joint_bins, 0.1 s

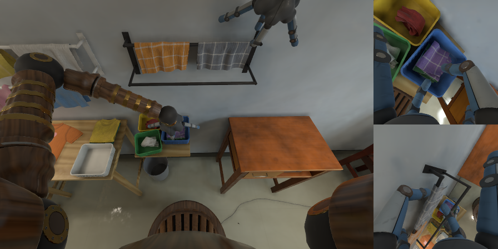R joints 61 109 -70 113 91 -82 -104, 715 -267 605, 50 1 -87, -82 33 -47, 44, tips 0 -32 179, 144 0 160, 0 32 179, -143 0 160. L joints 30 92 -124 121 -134 66 106, 612 78 122, 41 0 -91, 91 -2 41, 45, tips 0 32 179, 145 0 159, 0 -32 179, -146 0 158. Torso joints 407. Base. Head 0 55. Camera 110 -1 861, 58 0 -82, 0 -100 0

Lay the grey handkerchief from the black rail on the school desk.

128 129 129 127 129 128 128 58 128 128 128 128 128 128 128 128 128 128 128 128 127 135 133 135 135 131 127 59 128 128 128 128 128 128 128 128 128 128 128 128 126 128 128 128 128 128
